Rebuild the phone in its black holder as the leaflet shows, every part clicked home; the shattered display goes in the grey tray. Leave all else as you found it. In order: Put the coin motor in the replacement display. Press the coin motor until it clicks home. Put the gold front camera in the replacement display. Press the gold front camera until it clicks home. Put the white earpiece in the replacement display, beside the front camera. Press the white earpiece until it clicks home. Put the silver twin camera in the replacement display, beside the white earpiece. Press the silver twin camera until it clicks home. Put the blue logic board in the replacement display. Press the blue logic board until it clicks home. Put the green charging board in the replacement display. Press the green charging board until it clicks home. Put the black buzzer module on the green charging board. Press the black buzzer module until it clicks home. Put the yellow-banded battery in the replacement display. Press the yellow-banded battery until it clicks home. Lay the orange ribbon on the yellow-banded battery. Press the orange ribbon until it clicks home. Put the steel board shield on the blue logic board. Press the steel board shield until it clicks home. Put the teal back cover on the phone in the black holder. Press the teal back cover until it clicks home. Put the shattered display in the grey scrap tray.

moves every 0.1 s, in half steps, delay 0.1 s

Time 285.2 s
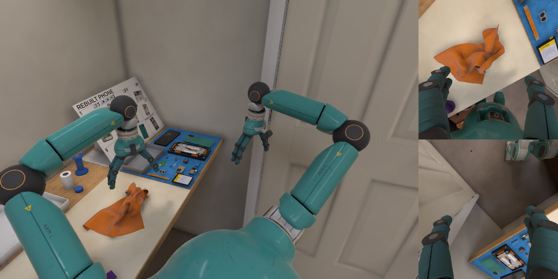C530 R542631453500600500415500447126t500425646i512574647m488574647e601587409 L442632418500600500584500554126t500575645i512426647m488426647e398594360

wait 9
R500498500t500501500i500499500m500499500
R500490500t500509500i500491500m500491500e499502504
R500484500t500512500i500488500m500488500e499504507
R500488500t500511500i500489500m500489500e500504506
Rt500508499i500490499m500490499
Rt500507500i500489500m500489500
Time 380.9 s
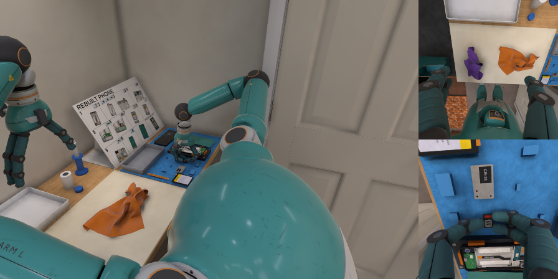C530 R477664485500600500406500534011t500485629i512514631m488514631e544573481 L406588375500600500534500594126t500575645i512426647m488426647e410562308

hold
hold
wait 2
R500494500
R502488501
R509482511
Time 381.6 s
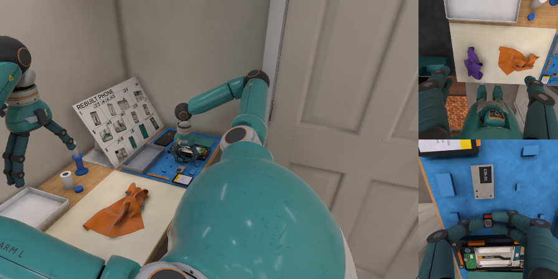C530 R477663485500600500406500534011t500485630i512513631m488513631e545573481 L406588375500600500534500594126t500575645i512426647m488426647e410562308

R518478521
R535480536
R546484548
R552488553e539492483
R552492556
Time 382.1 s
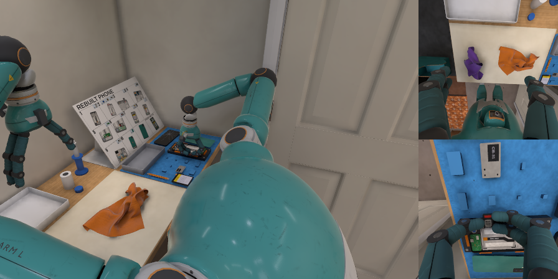C530 R485658494500600500406500534011t500485630i512513631m488513631e553570477 L406588375500600500534500594126t500575645i512426647m488426647e410562308

R546498551
R538502541
R526506528
R515510516
R506508508
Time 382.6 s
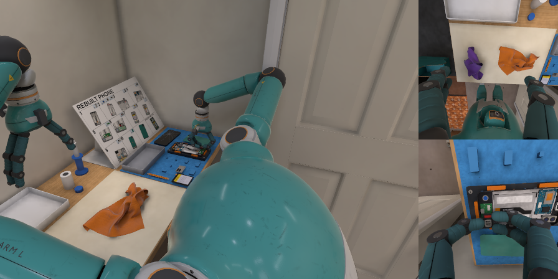C530 R495658505500600500406500534011t500485630i512513631m488513631e557569475 L406588375500600500534500594126t500575645i512426647m488426647e410562308

Rt500503498m500499500
R500500500500498500500
hold
hold
R500504497500502500500
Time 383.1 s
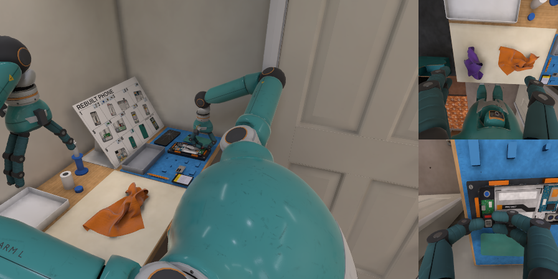C530 R496659505500600500406500533011t500486630i512514631m488514631e557569475 L406588375500600500534500594126t500575645i512426647m488426647e410562308

R500508497
R501508498500502500500
R500506500
R500504500
hold
